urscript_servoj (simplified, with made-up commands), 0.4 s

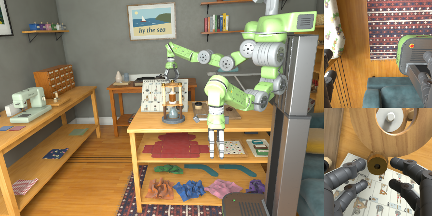R joints 28 55 36 17 127 139 75, 604 -491 310, 0 0 -100, 92 40 0, 34, tips 18 -25 147, 18 26 147, -18 24 146, -18 -25 146. L joints 48 -25 86 57 75 -164 117, 326 475 218, 1 0 -100, 0 -100 0, 126, tips 18 74 147, 18 -74 147, -18 -74 147, -18 74 147. Torso joints 748. Base. Camera 394 1386 685, 15 -94 -31, -99 -14 -5
right: servoj([0.4937, 0.9612, 0.6215, 0.3043, 2.2107, 2.4222, 1.3099])
right: rq_move(185)
right: set_thumb([0.018, -0.025, 0.147])
right: set_index([0.018, 0.026, 0.147])
right: set_middle([-0.018, 0.024, 0.146])
right: set_ring([-0.018, -0.025, 0.146])
left: servoj([0.8383, -0.4337, 1.4961, 0.9978, 1.3020, -2.8690, 2.0357])
left: rq_move(0)
left: set_thumb([0.018, 0.074, 0.147])
left: set_index([0.018, -0.074, 0.147])
left: set_middle([-0.018, -0.074, 0.147])
left: set_ring([-0.018, 0.074, 0.147])
set_torso([0.748])
set_base([0.000, 0.000, 0.0000])

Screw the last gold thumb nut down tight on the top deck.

right: servoj([0.4676, 1.0015, 0.5961, 0.2666, 2.2361, 2.3865, 0.4331])
right: rq_move(186)
right: set_thumb([0.018, -0.024, 0.146])
right: set_index([0.018, 0.025, 0.147])
right: set_ring([-0.018, -0.024, 0.147])
left: servoj([0.8388, -0.4375, 1.5092, 0.9881, 1.3011, -2.8679, 2.0343])
set_torso([0.746])
